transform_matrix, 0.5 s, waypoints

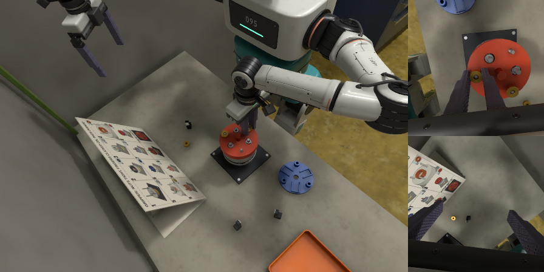R 541 -225 362, 0 0 -100, -82 -58 0, 128. L 349 178 149, 0 0 -100, 100 1 0, 23. Base. Camera 654 481 866, -22 -47 -86, -74 65 -16
right matrix: 0.576 -0.818 -0.001 0.541 -0.818 -0.576 0.002 -0.225 -0.002 0.000 -1.000 0.362; gripper: 0.128
left matrix: -0.010 1.000 0.002 0.349 1.000 0.010 0.003 0.178 0.003 0.002 -1.000 0.149; gripper: 0.023
base: 0.000 0.000 0.000

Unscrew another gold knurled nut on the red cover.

left matrix: -0.045 0.999 0.002 0.348 0.999 0.045 0.003 0.177 0.003 0.002 -1.000 0.149; gripper: 0.038
